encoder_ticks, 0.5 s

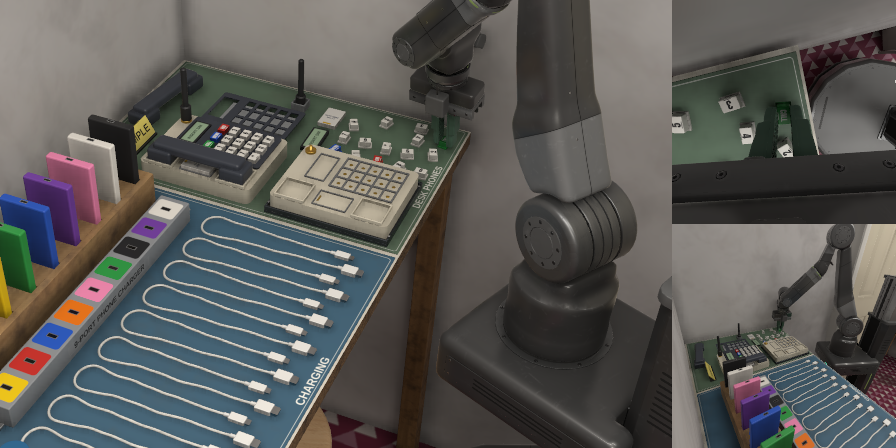R joints 12 28 110 -12 39 73, 415 -173 19, 3 -14 -99, -97 -23 0, 12. Torso joints 373. Base. Camera -466 1027 1013, 53 -57 -63, -71 -70 3
2190,2367,3303,1914,2488,2879,12,373,0,0,2048

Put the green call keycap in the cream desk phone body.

2176,2315,3291,1934,2542,2785,10,373,0,0,2048
